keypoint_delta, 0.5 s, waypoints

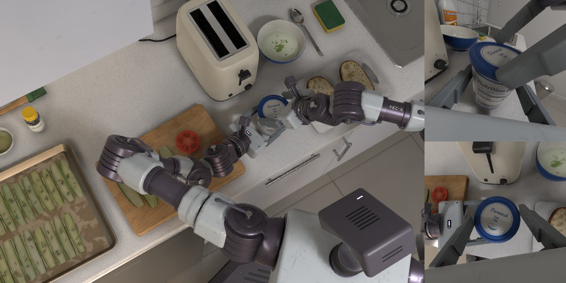R 218 1429 645, -44 82 37, 64 0 76, 95. L 220 1486 645, 70 22 68, 69 0 -72, 82. Camera 1551, 3 93 36, 100 -3 0

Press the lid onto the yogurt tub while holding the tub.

R498496502507502503496503493 L499500501496502506504501496
